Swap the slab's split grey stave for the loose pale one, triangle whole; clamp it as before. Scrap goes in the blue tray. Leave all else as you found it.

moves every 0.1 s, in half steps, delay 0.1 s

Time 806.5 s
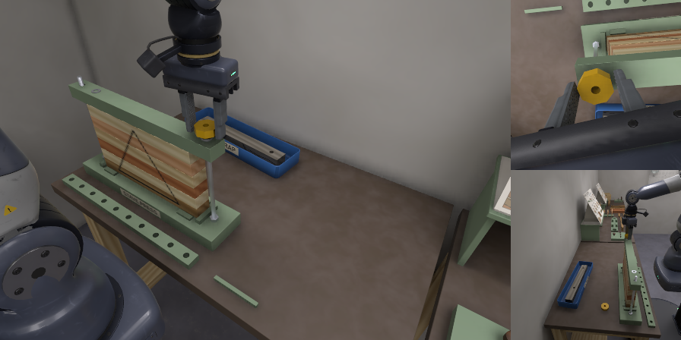C539 R478579372500600500408500539048e430488310

R500500500500474500500
R500500500498426499500
R500498500498392499500
R501498498500382500500
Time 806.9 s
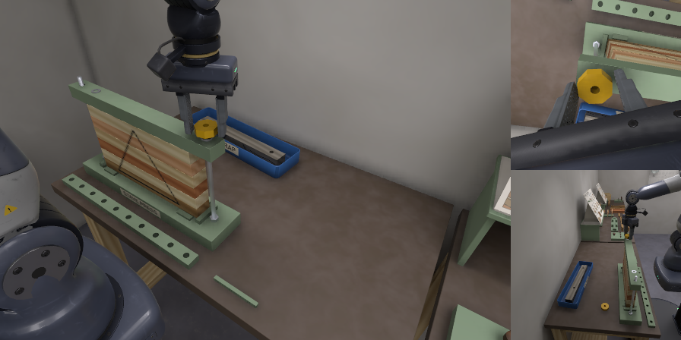C539 R478579372500600500400500492048e430488310

R501500498500384500500
R501500498498382499500
R500500500497382500500
R500500500499382502500
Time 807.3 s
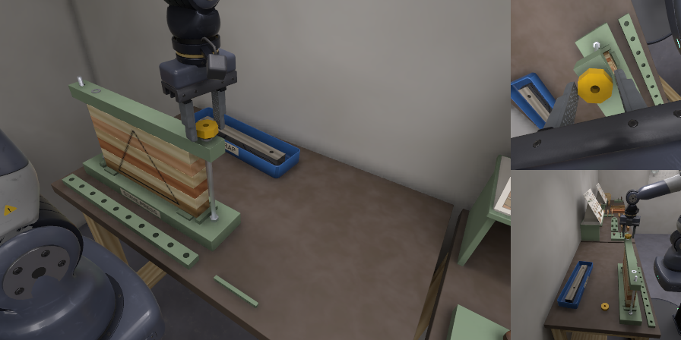C539 R478579372500600500442500418048e430488310

R501500498500380500500
R501500498500382500500
R500500500498382499500
R500500500498384499500
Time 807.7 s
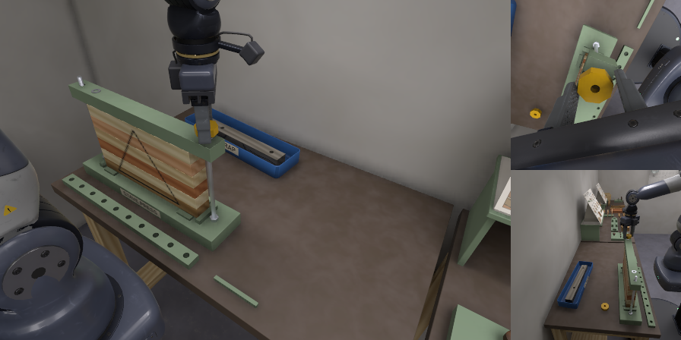C539 R478579372500600500517500401048e430488310

R501498498500382500500
R501498498499382502500
R500500500497382500500
R500500500498382499500
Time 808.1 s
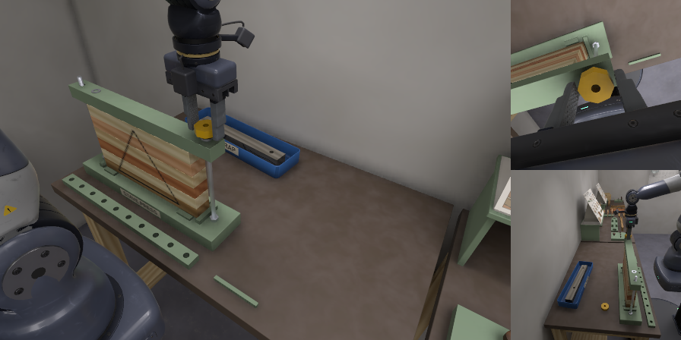C539 R478579372500600500587500451048e430488310

R501500498500382500500
R501500498500380500500
R500500500498382499500
R500500500498384499500
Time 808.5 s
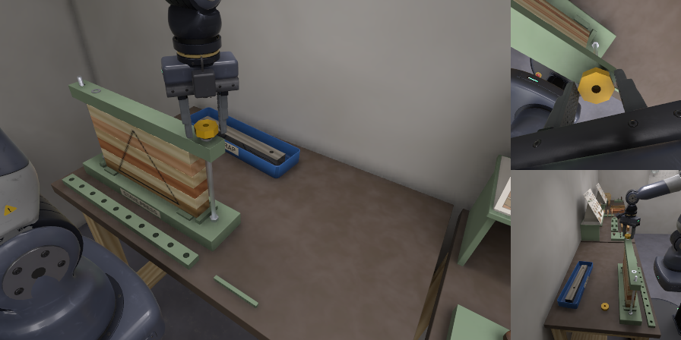C539 R478579372500600500593500537048e430488310

R501500498500382500500
R501500498500382500500
R498498499498382499500
R500498500498380499500
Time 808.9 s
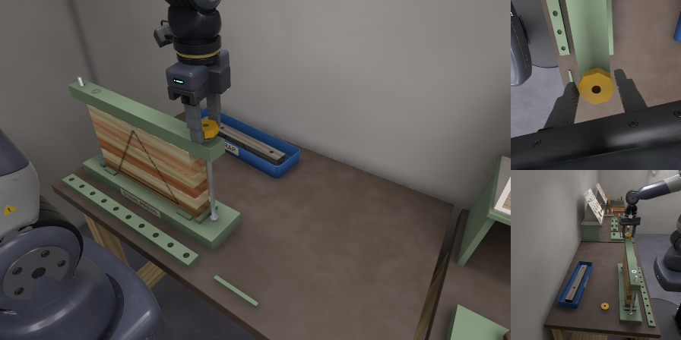C539 R478579372500600500530500595048e430488310

R501500498500398500500
R501500498500430500500
R500500500500460500460
R500500500500484500460
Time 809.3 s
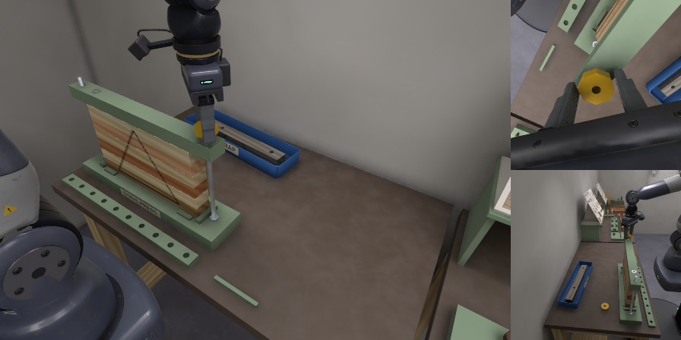C539 R478579372500600500466500594047e430488310

R501500498500496500460
R500500500500500500490
R500500500500526500490
R500500500500572500490
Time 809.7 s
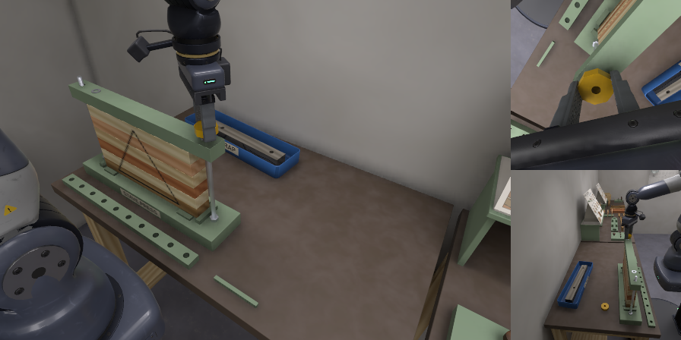C539 R478579372500600500469500595038e430488310

R500500500500602500500
R501500498502612501500
R501500498502612501500
R501500498503610500500
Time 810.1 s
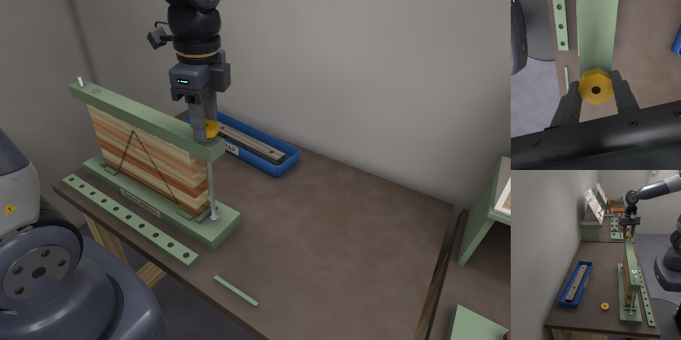C539 R478579372500600500537500593038e430488310

R501500498503614500500
R500500497503614500500
R500500497503612500500
R500500497503614500500
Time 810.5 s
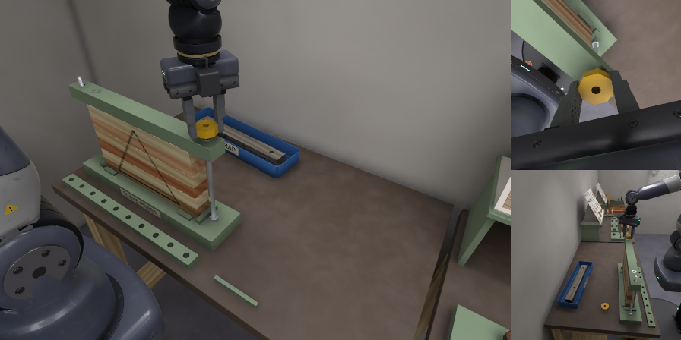C539 R478579372500600499594501534038e430488311

R500500497503612500500
R500500497501612498500
R500500497501612498500
R500500497501612498500
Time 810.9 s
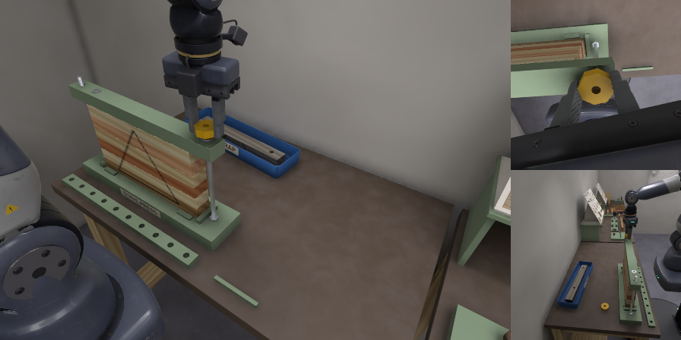C539 R478579372499600500582500443038e430488311

R498500496501612498500
R497500498501612498500
R497500498501612498500
R497500498501612498500
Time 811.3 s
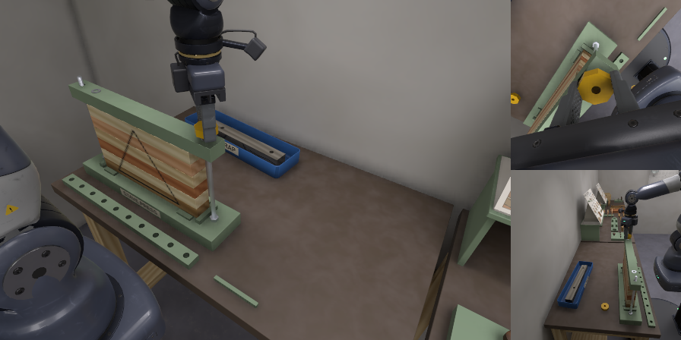C539 R478579372499600500511500401038e430488311

R497500498501612498500
R498500499501610498500
R498500499501612498500
R498500499501612498500
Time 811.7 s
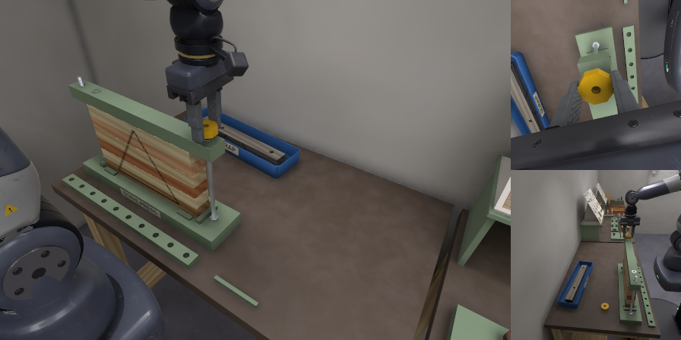C539 R478579371499600500434499425038e430488310

R497500500501614498500
R497500500501612498500
R497500500501612498500
R497500500501614498500
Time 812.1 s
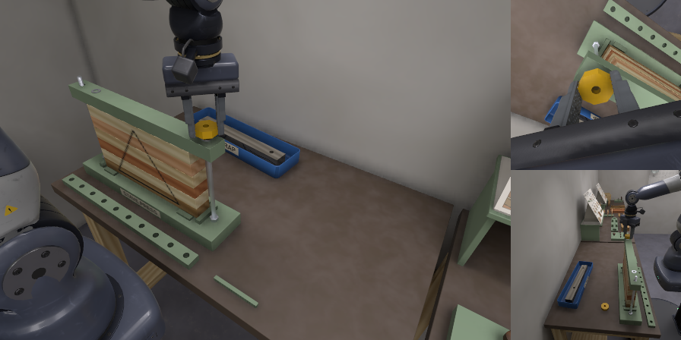C539 R478579371499600500401499489038e430488310

R500500500501588498500
R500500500501542498500
hold
hold
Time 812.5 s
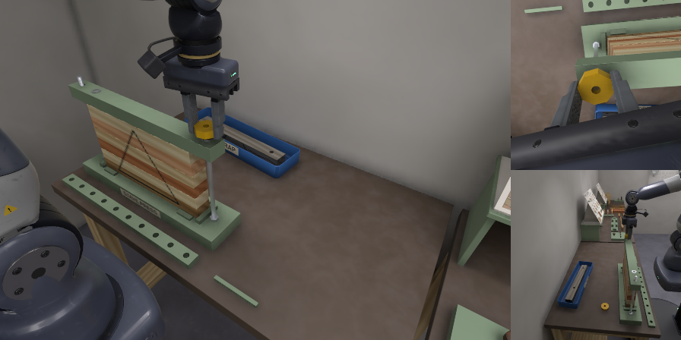C539 R478579371499600500408499539038e430488310

R500500500500500500510
hold
hold
hold
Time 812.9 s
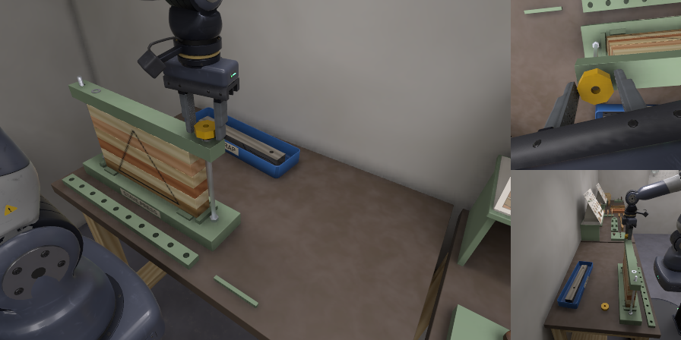C539 R478579372499600500408499539048e430488310

R500498500501492498500
R500498500501450498500
R501500498498406499500
R501500498497388500500
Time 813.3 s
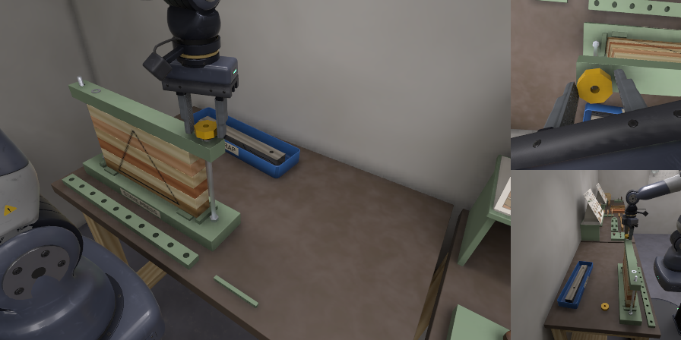C539 R478579372500600500401500514048e430488310

R500500500499382502500
R500500500500382500500
R501500498500380500500
R501500498500382500500
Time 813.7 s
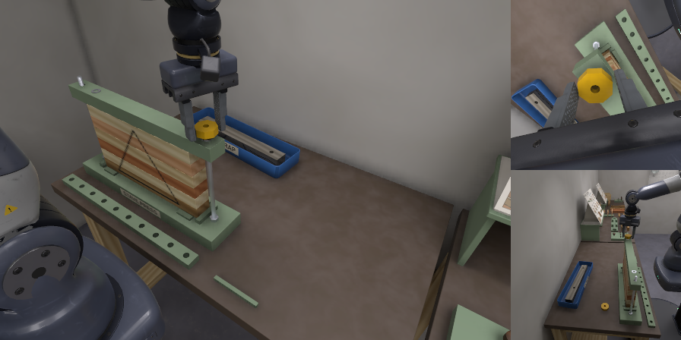C539 R478579372500600500434500425048e430488310

R501500498500382500500
R500498500498382499500
R500498500498384499500
R500500500500380500500
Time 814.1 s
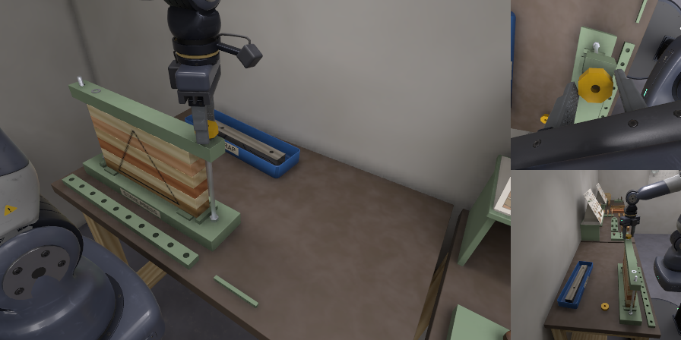C539 R478579372500600500506500400048e430488310

R501500498499382502500
R501500498498382499500
R500500500498382499500
R498500499498382499500
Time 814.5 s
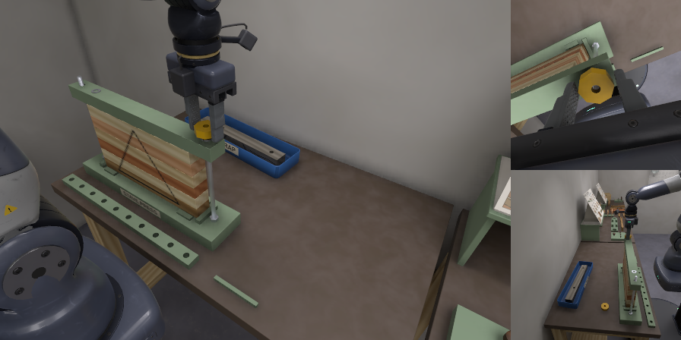C539 R478579372500600500581500442048e430488310

R501500498500382500500
R501500498499382502500
R501498498497382500500
R500500500498382499500
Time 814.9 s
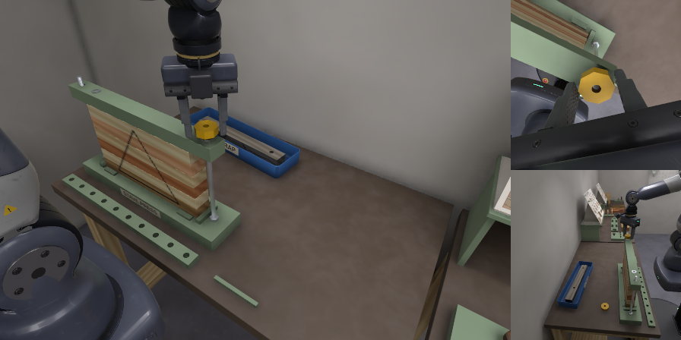C539 R478579372500600500596500527048e430488310

R500500500500382500500
R500500500500382500500
R501498498500382500500
R501500498500380500500
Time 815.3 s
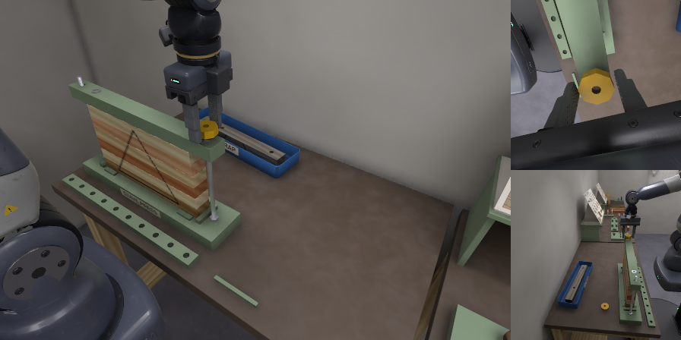C539 R478579372500600500529500596048e430488310

R501500498500388500500
R500500500498416499500
R500498500498446499460
R500500500500472500460
